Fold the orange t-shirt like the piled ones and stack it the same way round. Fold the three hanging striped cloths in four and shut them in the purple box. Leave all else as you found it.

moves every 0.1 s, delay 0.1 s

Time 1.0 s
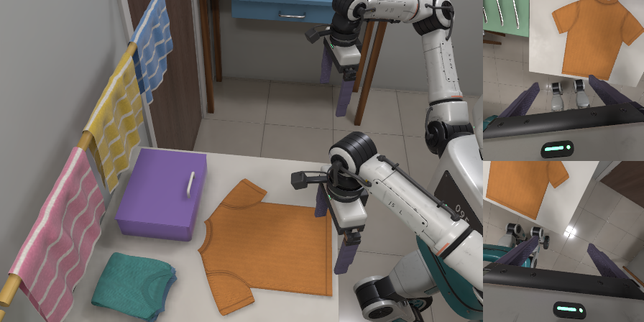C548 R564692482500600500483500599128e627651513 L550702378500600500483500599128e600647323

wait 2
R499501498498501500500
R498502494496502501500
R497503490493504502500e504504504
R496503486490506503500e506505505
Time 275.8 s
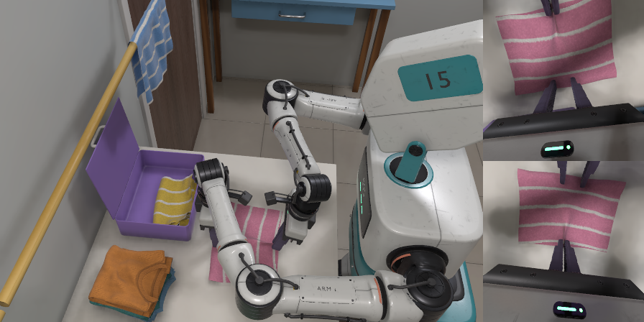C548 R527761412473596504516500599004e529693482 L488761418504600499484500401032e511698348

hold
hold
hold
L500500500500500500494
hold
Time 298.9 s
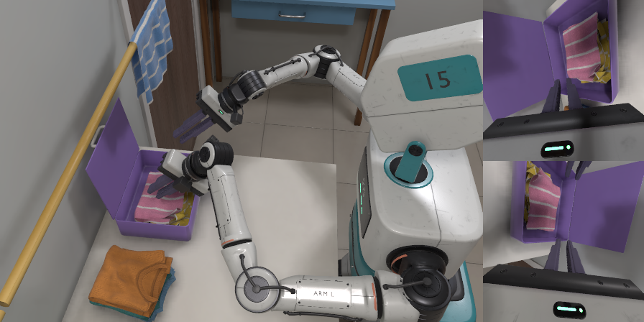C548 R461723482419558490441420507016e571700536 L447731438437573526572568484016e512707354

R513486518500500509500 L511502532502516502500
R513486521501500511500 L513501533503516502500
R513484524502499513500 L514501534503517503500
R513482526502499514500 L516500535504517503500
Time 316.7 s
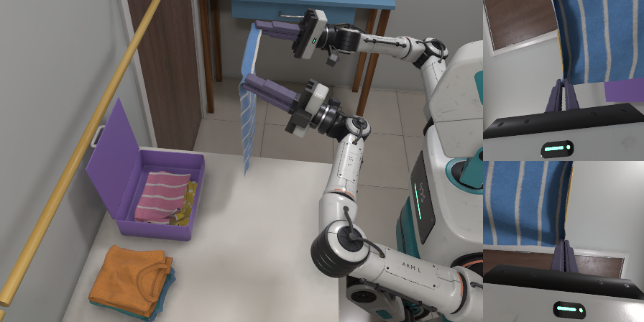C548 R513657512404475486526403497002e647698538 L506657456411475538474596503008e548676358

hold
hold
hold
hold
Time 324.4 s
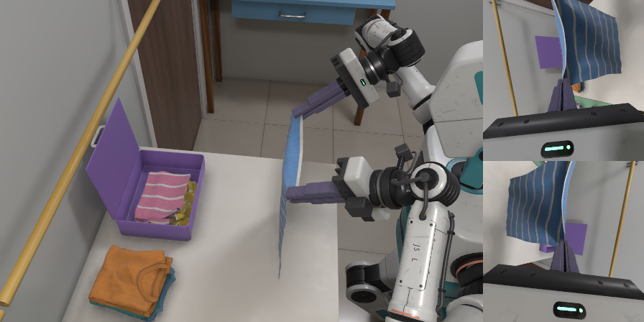C548 R534670440418555484443418507002e594666517 L527670384425555536557582493002e562673298

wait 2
R500504500 L500503500
R499508501 L499507500
R498510501 L497510499
R497510501 L497511500
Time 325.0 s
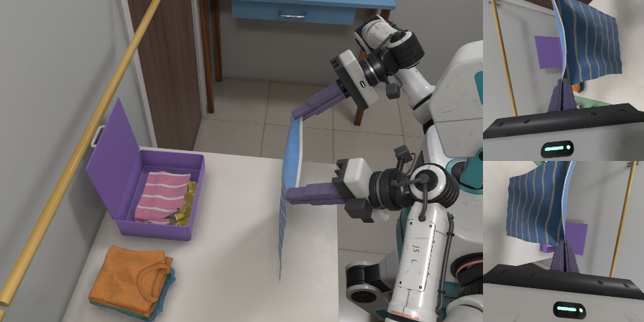C548 R534672440418555484443418507002e594668518 L526672384425555536557582493002e562674297

R495511501 L495512500
R493513502 L493512500
R491514502 L491513500
R490514502e500506502 L489514501
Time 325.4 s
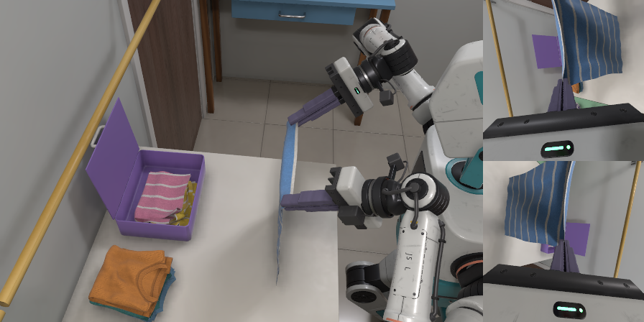C548 R530678441418555484443418507002e593672520 L523678384425555536557582493002e561678295

R488514502e500506503 L488514501
R487513502 L488514501
R487514502 L487514502
R486514502 L485514502
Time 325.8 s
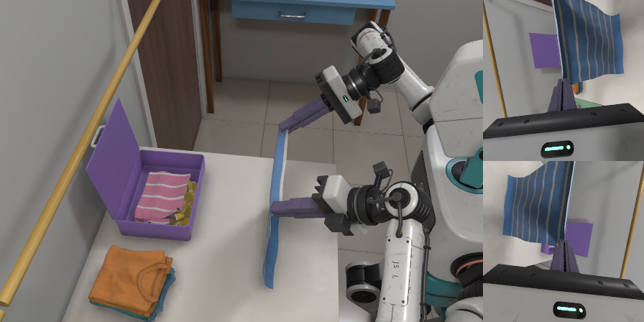C548 R526684441418555484443418507002e593675521 L518684384425555536557582493002e561682294

R484514502 L484513502
R484514502 L484514502
R484514502 L484515502
R484515502 L483515502
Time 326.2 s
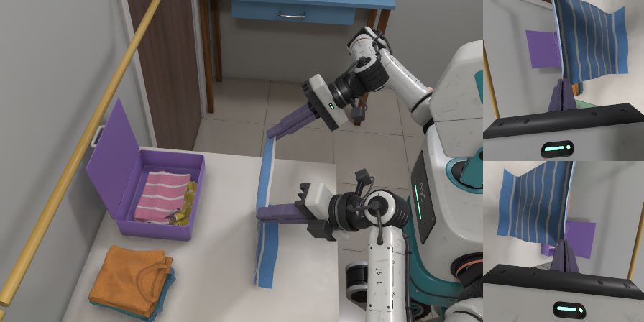C548 R519690442418555484443418507002e591679521 L511690385425555536557582493002e560687294

R483515502 L482515502
R481516503500501499500 L482516502
R481517503 L481517502
R480517502 L480517502500500499500
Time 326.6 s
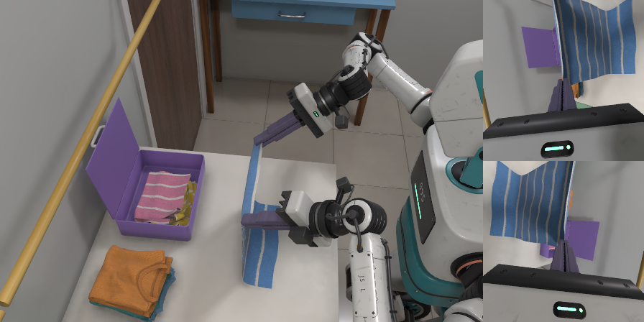C548 R509698444419556485442419508002e589684521 L502698386425555536557582493002e559692294

R480518503 L480517503
R480518503 L480518503
R480518503 L480518503
R480518503500500499500 L481518502
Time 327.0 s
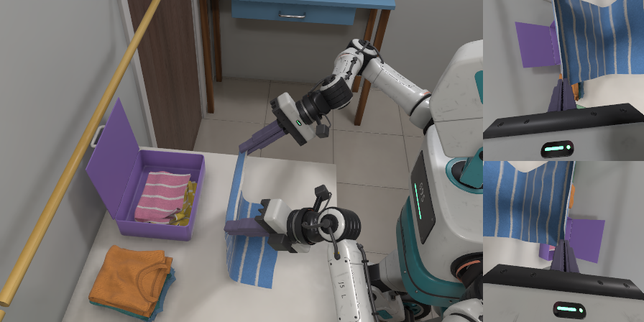C548 R501705445419556485442419508002e587689520 L494705388426556536558581493002e558697296

R482519502e497507499 L482518502
R484518502e497506498 L483518502500500499500e497505502
R485518502499500499500e497506498 L485519502
R485518502e496507497 L486517502499500499500
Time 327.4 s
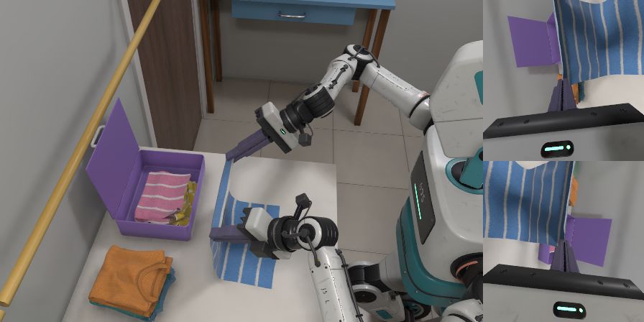C548 R493713446419557485441419508002e585692519 L486713389426557536559581492002e557700297

R486518502500500498500e495507496 L486518501499500498500
R487518502500500498500 L487518502500500498500
R488517501500500498500 L488518502500500498500
R488518501 L488518502
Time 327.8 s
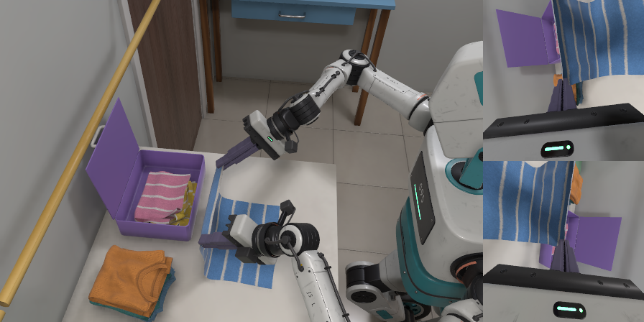C548 R487722447421559484439421508002e583695517 L480721390428559536561579492002e555703299

R489519502500500498500 L488518501500500498500
R489518501499500498500 L489518501
R490518501499500498500 L491518501500500498500
R492517501 L492517501
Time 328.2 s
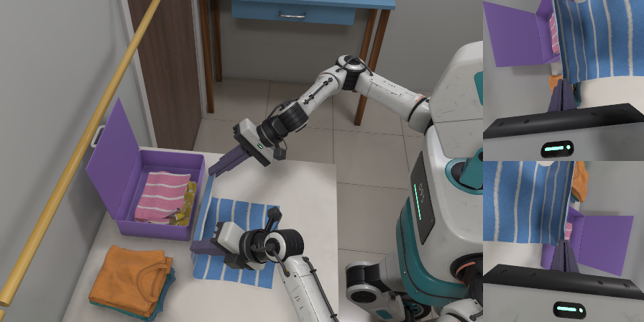C548 R482730447423561484437423508002e581699516 L475730390429561536563577492002e554706301

R496510501500500499500 L495510501
hold
R500499500 L500500499
R500500500
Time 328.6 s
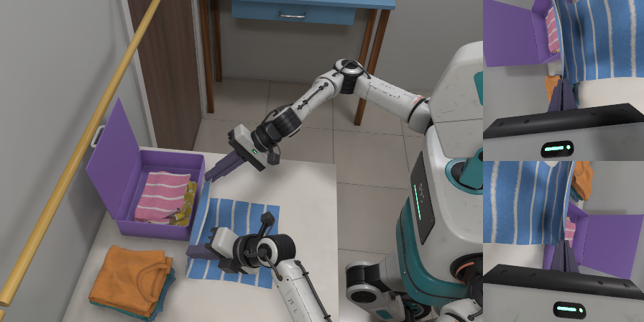C548 R480733447423562484436423508002e580700515 L473733391430562536563577492002e554708301

hold
hold
L500499500
L499499500
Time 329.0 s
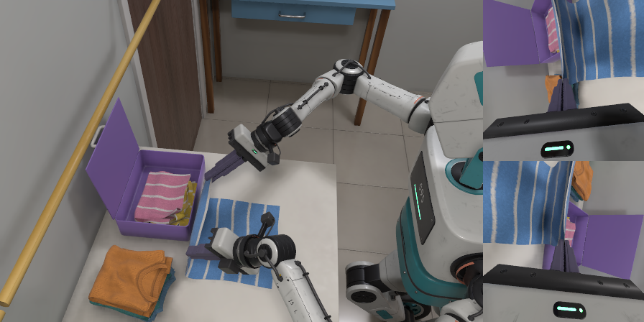C548 R480733447423562484436423508002e580700515 L473733390430562536563577492002e554708301

hold
hold
hold
R503502500500500499500 L504502500499500498500
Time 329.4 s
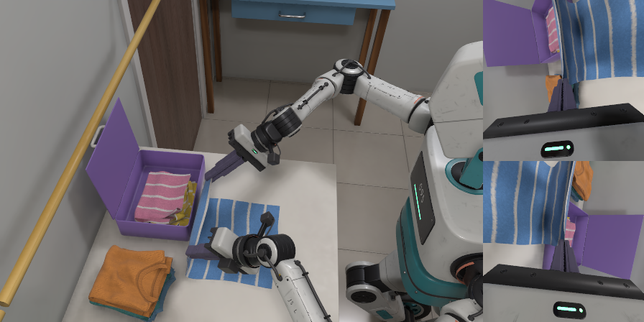C548 R480733447423562484436423508002e580700515 L473733390430562536563577492002e554708301

R507505499500500498500 L507505499
R511506499 L510506499500500499500
R513506499 L513507498
R515507499 L516507498
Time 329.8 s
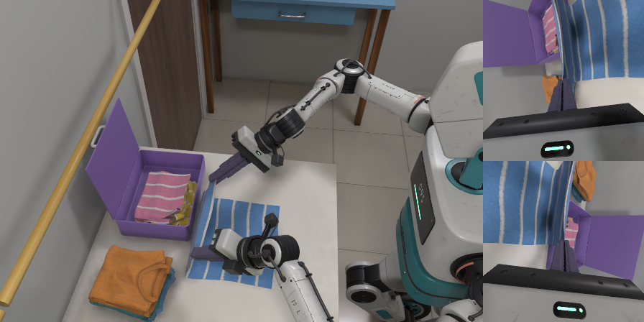C548 R486736447424563484435424509002e582701517 L478736390431563535564576491002e555708300

R517508498 L517508498
R518508498 L517508498
R518508498 L518508498500500499500
R519509498 L519509498
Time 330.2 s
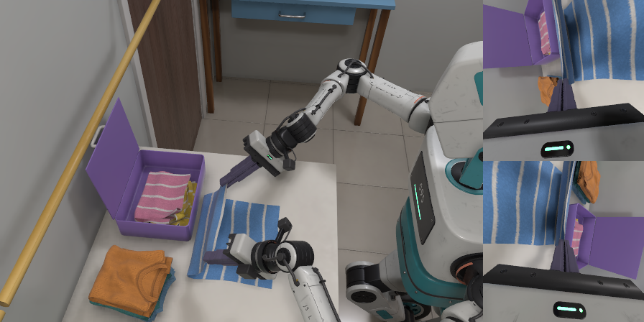C548 R493739446424563484435424508002e585703520 L485739389431563535565576492002e558710296

R520510498 L520510498e506500493
R520510498 L520510498
R519510498 L519509498
R519511498 L519511497
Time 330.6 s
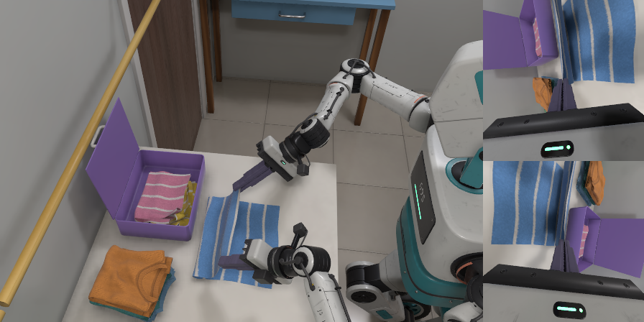C548 R501744445424563484435424509002e588705522 L494743388431563535565576492002e561711293

R520511498 L520511497
R520511498 L520511498
R520512498 L519512498
R519512498e505503503 L519512498
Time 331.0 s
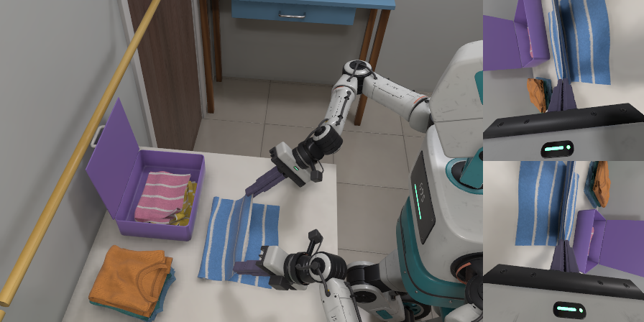C548 R510748444424563484435424509002e591708524 L502748387431563535565576492002e564714290

R518511498e504502502 L519512498
R517511498 L518511497
R517512498 L517511498
R516511498 L515510498
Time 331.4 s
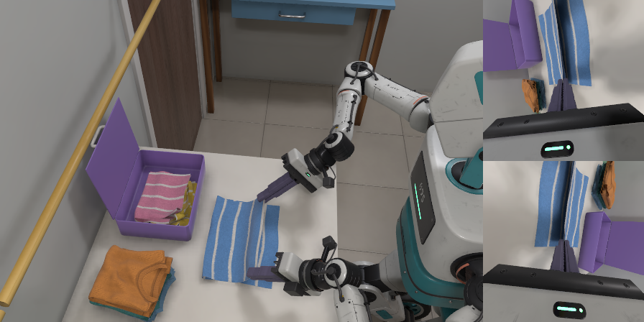C548 R518754443424563484435424509002e593710525 L511753386431563535565576492002e567716288

R514509499 L513509498
R511508499 L511508499
R508506499 L509506499
R505503499 L504503499
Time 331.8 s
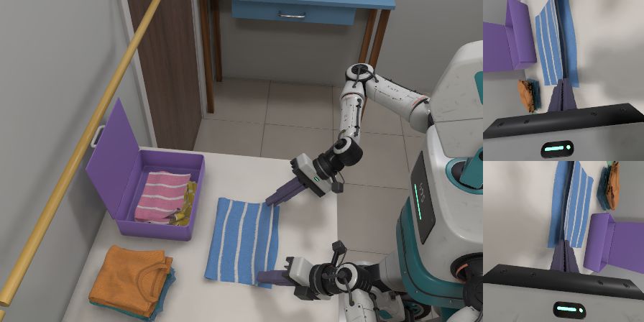C548 R524757442424563484435424508002e595712526 L516757385431563535565575492002e569718287

hold
hold
L500500500
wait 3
R499500500
hold
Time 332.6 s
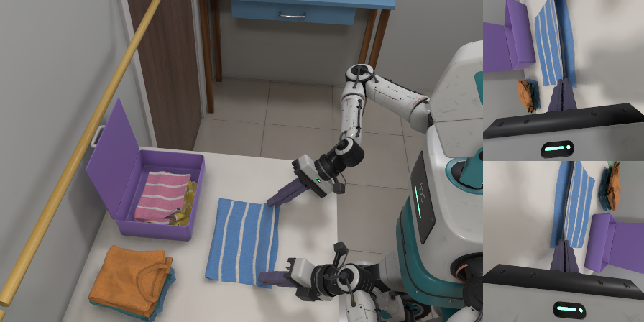C548 R524757442424563484435425508002e595712526 L516757385431563535565575491002e569718287

hold
hold
R500499500500500499512 L500499500500500499512
R500497500500500498500 L500497500500500498500
R501496500500500498500 L500496500499500498500
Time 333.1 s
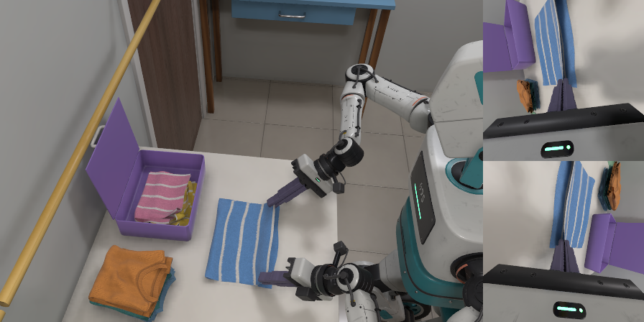C548 R523756442425565484434426509014e594711526 L516756385432565535566574491014e569718287

R501497500499500498500 L501497500499500498500
R501498500499500497500 L502498500500500498500
R501498500500500497500 L502499500500500497500
R503498500500500496500 L502498500499500496500
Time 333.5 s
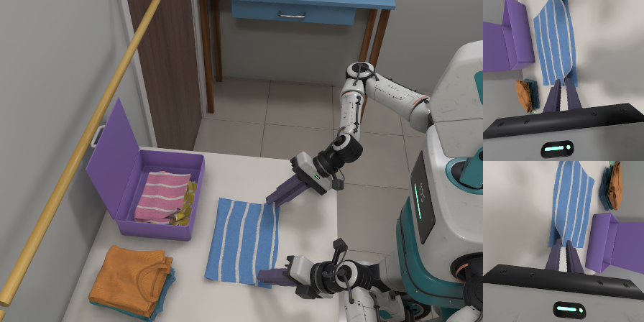C548 R524755442428568483430429509014e594710526 L517755385435568535569571491014e568716287

R505497500499500495500 L504496500499500495500
R506495499499500494500 L506495499499500494500
R507495499500500494500 L508495498499500494500
R507494499499500494500 L507494498499500494500
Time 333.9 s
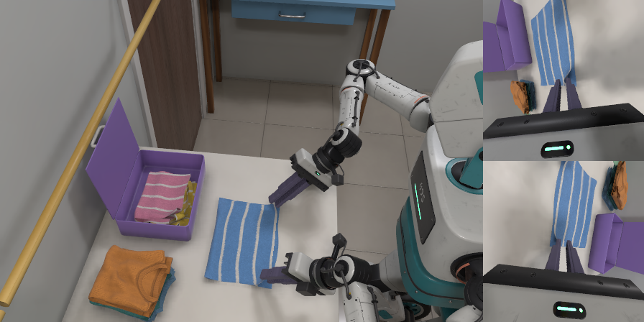C548 R527753442434573483425434510014e593707526 L519753385440573534575566490014e566714288

R507493499499500494500 L506493499499500494500
R506491499500501494500 L505491500499499494500
R505488498501501494500 L505489501498499495500
R503488499501501494500 L503488501498499495500
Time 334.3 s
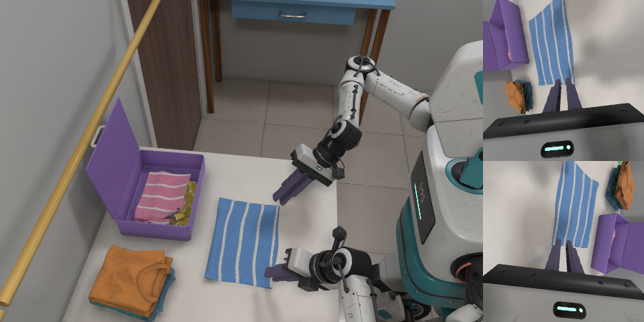C548 R529749442441579483420442511014e591703525 L522749385447578532580559489014e564710290

R502489498501502495500 L502489501497500495500e491487508
R501491497499507495500 L500491502496506495500
R501493497496513495500 L498493502495512496500
R500494496495516495500 L495494503494515497500
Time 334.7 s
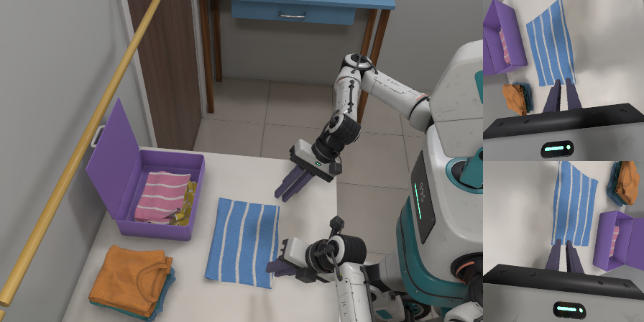C548 R530745441446583487417449521014e586700521 L522745385455584531583552479014e561706292

R499495495495516496500e485492486 L493494504494516497500e496497503
R499495494495516496500 L492495504494515497500e494494506
R499496494495516495500 L492496504494515497500e492495509
R499497494496516495500 L491496505494515497500e491495511
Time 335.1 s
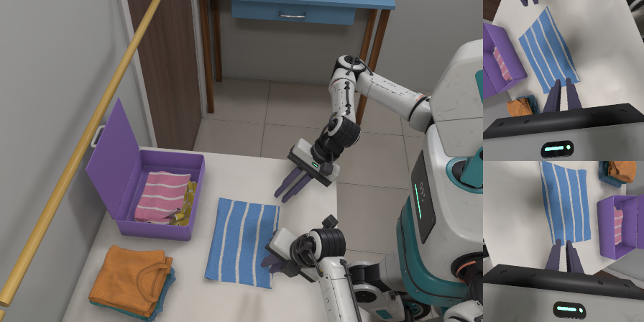C548 R530743438449586494422457545014e580697515 L518743387467589532577545455014e558703295

R499496493496515496530 L490497505495515497526
R499497493495515496500 L491498505495515497500
R499499493495516496500 L491499505494515497500
R499500493495515496500 L492499505494515497500
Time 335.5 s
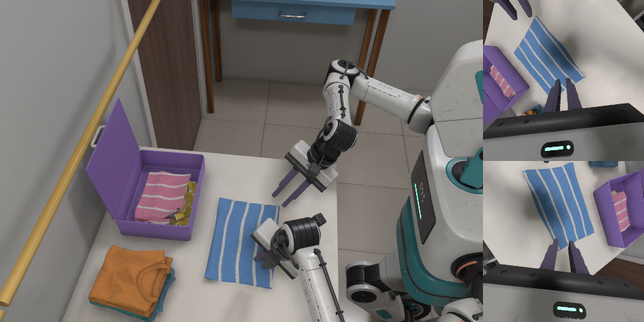C548 R529742435454589500433466566044e574696508 L514742390480593531566536434014e554701302

R499500493495515496500 L493500504495515497500
R499500493496515495500 L493501504495515498500
R499500492496514495500 L493501505495514498500
R499500492495514496500 L493500506494514498500
